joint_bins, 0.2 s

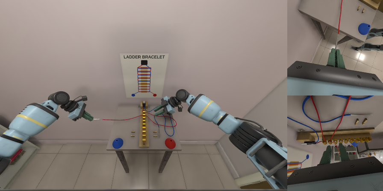R joints 73 28 -64 68 101 -65 105, 566 -87 109, 0 70 -71, -99 -12 -12, 25. L joints 56 48 -35 80 82 -87 -63, 518 345 104, 6 -44 -89, -98 -20 3, 3. Torso joints 488. Base. Head 0 40. Camera 137 0 621, 77 0 -64, 0 -100 0

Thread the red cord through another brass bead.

128 128 128 128 128 128 128 59 122 149 134 134 129 124 126 1 128 128 128 128 128 128
